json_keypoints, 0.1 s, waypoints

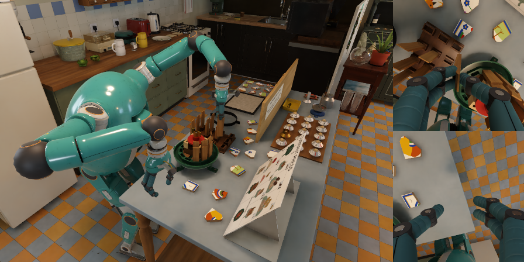R 375 -356 184, 0 0 -100, -52 -86 0, 45, tips 0 -32 145, 12 31 147, -12 31 147. L 501 108 210, 2 2 -100, 22 -98 -2, 0, tips 0 8 145, 12 -9 147, -12 -9 146. Base. Camera 622 -883 803, -19 80 -57, 97 24 1
{"right": {"points": [374.7, -355.5, 304.3, 392.1, -327.8, 184.3, 358.4, -383.7, 184.3], "thumb": [0.0, -31.7, 145.4], "index": [11.5, 30.7, 146.8], "middle": [-11.5, 30.8, 146.9]}, "left": {"points": [497.9, 105.8, 330.1, 502.9, 98.7, 210.0, 498.4, 118.2, 210.3], "thumb": [0.0, 7.7, 145.0], "index": [11.5, -9.1, 146.5], "middle": [-11.5, -9.3, 146.3]}, "base": [0.0, 0.0, 0.000]}

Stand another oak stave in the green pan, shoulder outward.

{"right": {"points": [375.5, -353.7, 305.2, 391.8, -327.3, 184.7, 357.8, -383.5, 185.7], "thumb": [0.0, -31.0, 144.9], "index": [11.5, 30.6, 146.9], "middle": [-11.5, 30.7, 147.0]}, "left": {"points": [459.3, 43.5, 326.0, 457.6, 40.3, 205.6, 470.7, 55.4, 206.7], "thumb": [0.0, -15.5, 131.2], "index": [11.5, 10.8, 136.7], "middle": [-11.5, 9.8, 137.1]}, "base": [-0.5, 0.0, 0.001]}
